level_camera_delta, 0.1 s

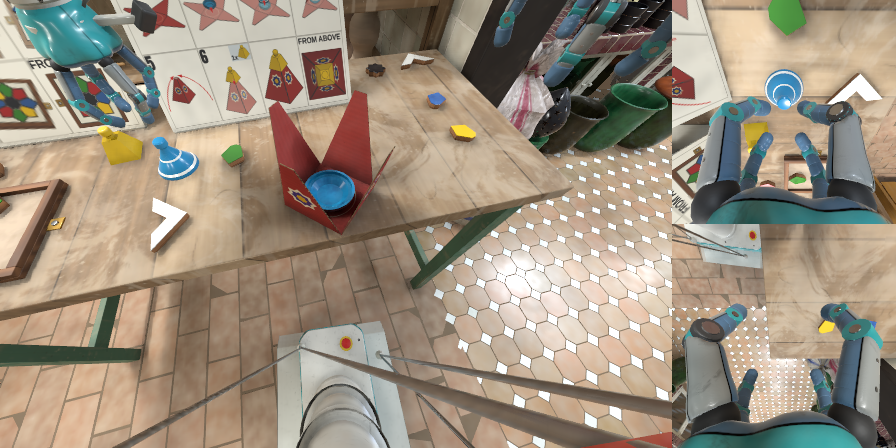R 237 107 277, 0 100 1, 52 -1 85, 102, tips 0 -57 123, 57 0 123, 0 58 123, -58 0 123. L -317 213 333, -1 100 -1, 86 0 -52, 43, tips 0 28 123, 28 0 123, 0 -28 123, -28 0 123. Base. Head -8 60. Camera 1153, 0 86 51, 100 0 0

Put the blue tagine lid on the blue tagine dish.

R500500500500500500501t500500500i500500500m500501500r500500500 L499532500500500500501t500501500i501500500m500499500r499500500 B500500500
